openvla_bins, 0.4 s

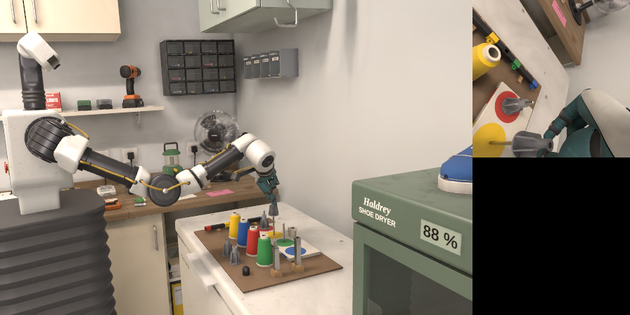R 125 149 1364, 44 86 26, -23 -17 96, 4, tips 15 32 125, 16 58 125, 6 45 63, -10 43 56, -22 42 51. Base. Camera 545, -4 -98 -19

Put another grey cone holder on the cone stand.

128 134 130 128 128 128 0 128 128 128 128 128 128 128 128 128 128 128 128 128 128 128 128 128 128
